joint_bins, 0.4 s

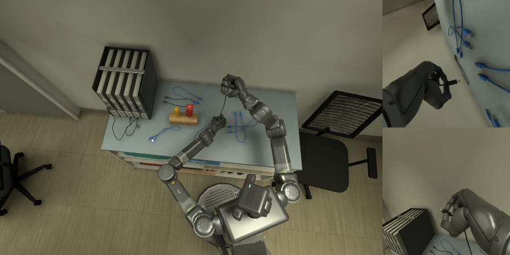R joints 101 19 -34 95 32 -82 82, 606 -64 539, 61 65 -45, 78 -42 46, 0, tips 17 35 106, 19 55 108, 7 45 62, -10 43 56, -22 42 51. L joints 83 19 -85 90 37 -22 -35, 621 -115 115, 89 -27 -37, 28 96 -1, 0, tips 17 -37 105, 20 -51 108, 6 -45 63, -10 -42 56, -22 -42 51. Torso joints 195. Base. Camera 167 253 1354, 33 -13 -93, -35 -94 1

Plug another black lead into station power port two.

96 157 139 152 145 139 125 0 128 128 128 128 128 127 128 128 128 128 128 128 128 128 128 141 122 139 135 161 79 160 1 128 128 128 128 128 128 128 128 128 128 128 128 128 128 128 128 128 128 128
